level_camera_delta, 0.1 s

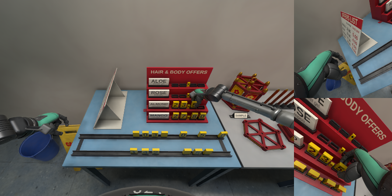R 296 553 495, 0 100 4, -1 -4 100, 24, tips 15 25 124, 23 66 125, 6 63 122, -10 40 61, -22 40 55. L -378 482 264, 0 100 0, 0 0 -100, 5, tips 15 -39 124, 21 -82 125, 6 -37 72, -10 -40 66, -22 -39 60. Base. Head 0 46. Camera 669, 0 72 70, 100 0 0

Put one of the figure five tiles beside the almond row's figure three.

R500503502499500500511t500500500i501505501m501516504r500500502l501499503 L500501502500500500499t500499499i500500500m500500500r500499499l500500500 B500500500
